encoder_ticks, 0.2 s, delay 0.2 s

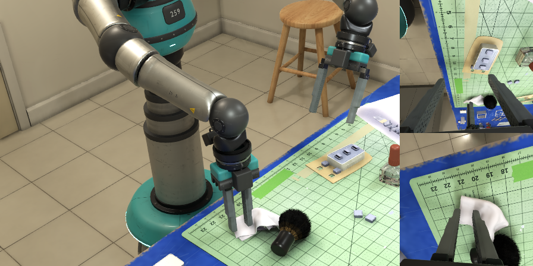R joints 90 30 -117 44 109 -70 30, 555 -288 783, 5 -2 -100, 33 94 0, 22. L joints 79 29 -78 68 101 -71 -50, 526 40 859, 5 -51 -86, 100 10 0, 80. Torso joints 154. Camera 1227 -923 1571, -65 54 -53, 69 72 -10
3075,2389,715,2544,3285,1257,2392,22,2945,2381,1159,2824,3202,1235,1479,80,154

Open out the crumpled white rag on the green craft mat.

3069,2384,705,2535,3294,1267,2386,22,2944,2381,1158,2823,3201,1236,1478,80,155
